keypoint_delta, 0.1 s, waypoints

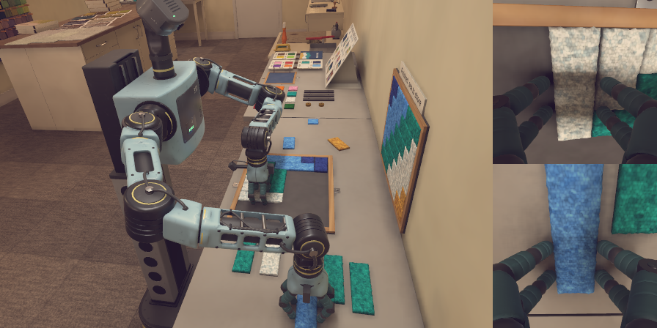R 86 696 485, 0 100 0, 98 0 -19, 43, tips 19 -29 131, 19 30 131, -19 30 131, -19 -29 131. L -3 687 904, 2 99 11, 18 -11 98, 51, tips 19 33 131, 19 -34 131, -19 -33 131, -19 33 131. Base. Camera 711, -4 53 85, 100 7 0

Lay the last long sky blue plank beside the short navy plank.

R500481502515500497486500502t500503499i500494499m500494499r500505499 L501500504500499504499500495t500501500i500500500m500500500r500500500 B500500500
